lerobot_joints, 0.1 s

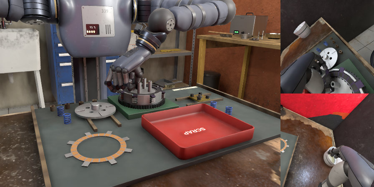R joints 107 70 -69 118 -103 106 -117, 461 -345 297, 0 0 -100, 92 -39 0, 96, tips 15 -12 123, 21 106 124, 4 106 125, -13 107 122, -28 104 102. L joints 90 31 -97 105 99 -48 -16, 454 -16 56, -2 1 -100, -7 100 1, 11, tips 18 -28 107, 18 -63 108, 6 -44 67, -10 -41 59, -22 -40 54. Torso joints 527. Camera 1061 -232 268, -87 38 -31, 40 92 2
{"right_j1.pos": 107.4, "right_j2.pos": 70.0, "right_j3.pos": -69.0, "right_j4.pos": 117.7, "right_j5.pos": -102.8, "right_j6.pos": 106.3, "right_j7.pos": -117.0, "right_grip.pos": 100, "right_thumb_x.pos": 15.0, "right_thumb_y.pos": -12.0, "right_thumb_z.pos": 123.1, "right_index_x.pos": 21.1, "right_index_y.pos": 105.6, "right_index_z.pos": 124.2, "right_middle_x.pos": 4.0, "right_middle_y.pos": 106.3, "right_middle_z.pos": 125.3, "right_ring_x.pos": -12.5, "right_ring_y.pos": 106.7, "right_ring_z.pos": 121.6, "right_little_x.pos": -28.1, "right_little_y.pos": 104.4, "right_little_z.pos": 102.2, "left_j1.pos": 90.2, "left_j2.pos": 31.1, "left_j3.pos": -96.5, "left_j4.pos": 105.3, "left_j5.pos": 98.9, "left_j6.pos": -48.5, "left_j7.pos": -15.7, "left_grip.pos": 11, "left_thumb_x.pos": 17.9, "left_thumb_y.pos": -27.7, "left_thumb_z.pos": 106.6, "left_index_x.pos": 18.2, "left_index_y.pos": -63.2, "left_index_z.pos": 107.9, "left_middle_x.pos": 6.5, "left_middle_y.pos": -43.7, "left_middle_z.pos": 66.9, "left_ring_x.pos": -10.2, "left_ring_y.pos": -41.1, "left_ring_z.pos": 59.3, "left_little_x.pos": -21.8, "left_little_y.pos": -40.4, "left_little_z.pos": 53.9, "t1.pos": 527.5}

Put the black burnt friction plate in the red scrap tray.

{"right_j1.pos": 107.4, "right_j2.pos": 69.9, "right_j3.pos": -69.0, "right_j4.pos": 117.7, "right_j5.pos": -102.8, "right_j6.pos": 106.3, "right_j7.pos": -116.9, "right_grip.pos": 100, "right_thumb_x.pos": 14.9, "right_thumb_y.pos": -12.0, "right_thumb_z.pos": 123.1, "right_index_x.pos": 21.1, "right_index_y.pos": 105.6, "right_index_z.pos": 124.2, "right_middle_x.pos": 3.9, "right_middle_y.pos": 106.3, "right_middle_z.pos": 125.3, "right_ring_x.pos": -12.6, "right_ring_y.pos": 106.7, "right_ring_z.pos": 121.6, "right_little_x.pos": -28.2, "right_little_y.pos": 104.3, "right_little_z.pos": 102.2, "left_j1.pos": 90.5, "left_j2.pos": 31.0, "left_j3.pos": -96.4, "left_j4.pos": 105.3, "left_j5.pos": 99.3, "left_j6.pos": -49.0, "left_j7.pos": -15.4, "left_grip.pos": 8, "left_thumb_x.pos": 17.5, "left_thumb_y.pos": -29.2, "left_thumb_z.pos": 105.1, "left_index_x.pos": 17.9, "left_index_y.pos": -59.0, "left_index_z.pos": 106.9, "left_middle_x.pos": 6.5, "left_middle_y.pos": -43.5, "left_middle_z.pos": 67.3, "left_ring_x.pos": -9.7, "left_ring_y.pos": -41.4, "left_ring_z.pos": 60.0, "left_little_x.pos": -21.4, "left_little_y.pos": -40.9, "left_little_z.pos": 53.4, "t1.pos": 527.5}
